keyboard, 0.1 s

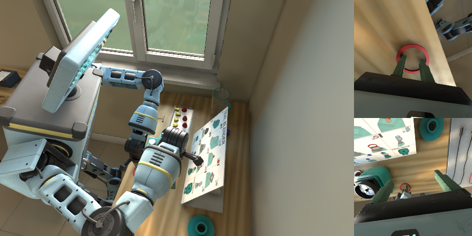R 3 754 409, 1 100 0, -16 0 -99, 108. L -173 991 546, 1 100 0, -57 0 82, 34. Base. Camera 1005, 1 74 68, 100 -1 0

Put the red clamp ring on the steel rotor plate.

L> e1 z20
